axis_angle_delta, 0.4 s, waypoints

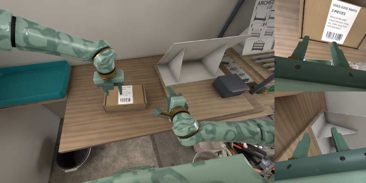R 426 -200 131, 92 -7 -38, 38 -2 92, 50. L 472 49 139, 0 -2 -100, -8 -100 2, 52. Base. Head -9 54. Camera 144 -11 587, 57 -9 -81, -15 -99 0

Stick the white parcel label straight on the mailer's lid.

right position: 0.0 0.0 0.0; rotation: -0.33 -0.94 0.11 0.1
left position: 1.3 8.3 3.6; rotation: 0.95 0.18 -0.24 1.5; gripper: 6.4
base: 0.0 0.0 0.0
head: -0.8 -0.2
